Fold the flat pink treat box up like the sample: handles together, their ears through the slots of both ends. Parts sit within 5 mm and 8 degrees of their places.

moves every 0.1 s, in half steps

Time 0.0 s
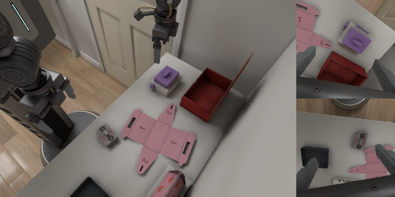C557 R436624316500600500534500594110e422539258 L513626383500600500534500594110e486543436

hold
B505500500
B517500500
B529500500
B532500500
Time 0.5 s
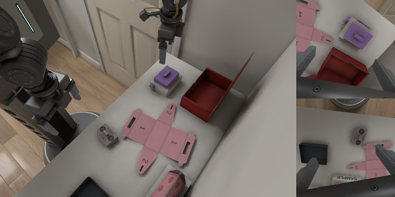C557 R443624314501600500534500594110e428539256 L520625380500600500534500594110e492543434

B524500500
hold
hold
hold
hold
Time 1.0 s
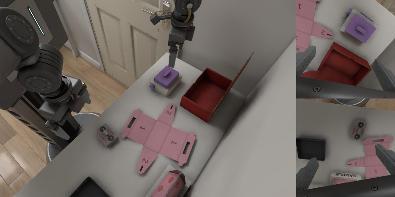C557 R447624312500600500534500594110e434539254 L525625379500600500534500594110e498542433

hold
hold
hold
hold
hold
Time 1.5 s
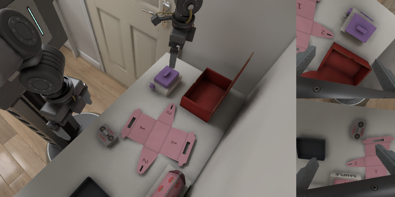C557 R449625312499600500534500594110e434539254 L526626378499600500534500594110e498543432

hold
hold
R515506500504508499460e496496499 L507508489498522501460
R531514499505516496460e494494495 L516516476496546499460
R542518500508524493460e497506490 L517520466493572498460
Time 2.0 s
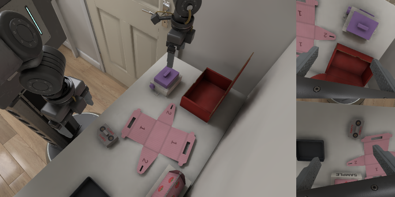C557 R451626312502600502541497591093e433539254 L527628376500600498552502585093e498543431

R544520501512530492460e501524483 L515520460492590494460
R545524503514532491464e504536478 L514522458491600492460
R549528502515532493500e506540477 L515526455491602490460
R551528501517532493500 L520530456491602490460
R549528502517534493500 L520532458492600488460
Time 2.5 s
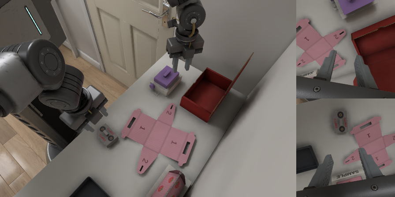C557 R463632313510599514564483575050e434547249 L531634365501599490599500515029e498545424

R545532503515534493500 L517532461491602486464
R545532503517532495500 L513532462493602483500
R543532503518532497500 L514532464492600481500e510530486
R542534502518532497500 L514536464492600480500e513536488
R542536502518532497500 L516538464493600479500e512536490
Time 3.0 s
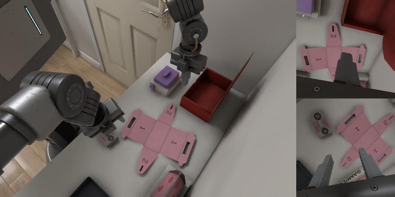C557 R474641313518595524582472550050e435559244 L535643356503598481573484433000e500551419

R540538502520532496500e497562478 L515538466493600477500e509532487
R537538503520530498500 L513538469494598475500e510538493
R534540502521530500500 L511540469494598473500e510540493
R534540502521530500500 L512540471493598471500e510538491
R532544503521530500500 L511544474495598470500e508538491
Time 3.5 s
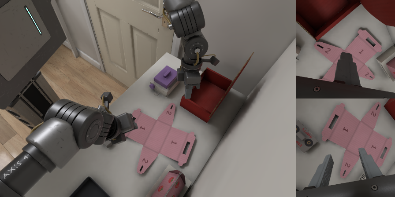C557 R484651314527590534591465521050e434574240 L538653348505596472492473404000e503560416

R530544503521530500500 L511544476496596468500e506536494
R528544504521530502500 L509546476496598466500e507540496
R526544502524528503500 L507546477496596466500e508546498
R526546502524528503500 L508546479495596464500e506544500
R522548504524528503500 L509546481496596461500e505546496
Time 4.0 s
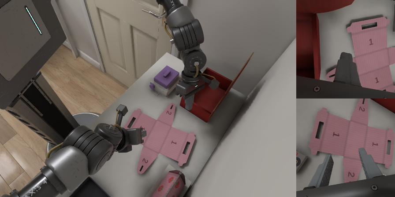C557 R491663315534583544594467490050e431589237 L541665342507593464418485446000e505571414

R520546504524528503500 L507546483496594459500e504544501
R520548502525526505500 L505548484497594457500e505546503
R517548501525524505500 L504548486497590457500e505544503
R513546500525524505500 L505544488498584459500e502540499
R509542501523522506500 L503542491499576463500e500542500
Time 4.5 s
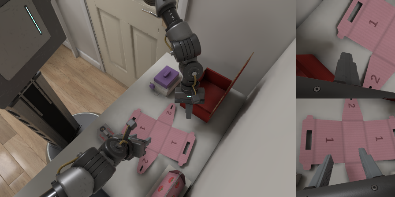C557 R495675315541575552590476463050e426604235 L542677338508590456404519520000e505582414

R509530501518516503500 L502530493499558469500e501532504
R505520503511510503500 L503520495497540478500e501518502
R503510501 L502510499498520488500e501508502
hold
L498500501
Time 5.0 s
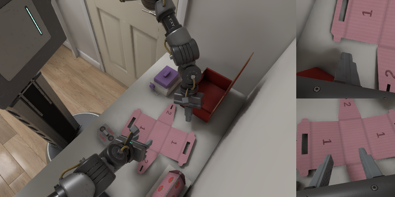C557 R496679316543572555588481456050e424610235 L543681337509588453415531542000e505587414

hold
hold
hold
R504528505500502500500 L500526487501502502500
R507554510 L500548473
R507554508 L499550469
